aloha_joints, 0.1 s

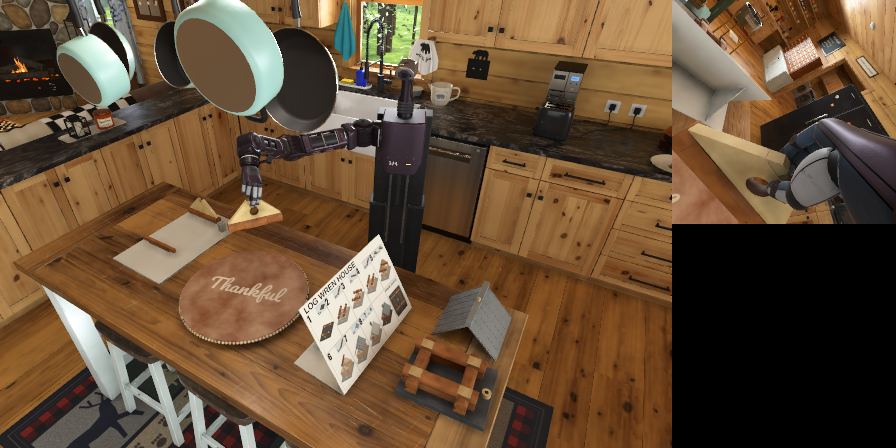R joints 82 58 -42 54 84 -74 -51, 588 -448 1306, 34 -15 -93, 80 56 20, 10, tips 13 30 105, 19 52 105, 5 52 105, -9 36 47, -18 35 43. Torso joints 825. Base. Camera 1692 25 2043, -80 -15 -58, -17 99 -1
[1.428, 1.015, -0.737, 0.940, 1.471, -1.283, -0.885, 0.12, 0.013, 0.030, 0.105, 0.019, 0.052, 0.105, 0.005, 0.052, 0.105, -0.009, 0.036, 0.047, -0.018, 0.035, 0.043, 0.825, 0.000, 0.000, 0.000]

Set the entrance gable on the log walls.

[1.431, 1.010, -0.738, 0.930, 1.471, -1.283, -0.891, 0.00, 0.014, 0.041, 0.101, 0.019, 0.047, 0.104, 0.005, 0.047, 0.103, -0.009, 0.036, 0.047, -0.018, 0.035, 0.043, 0.825, 0.000, 0.007, 0.016]
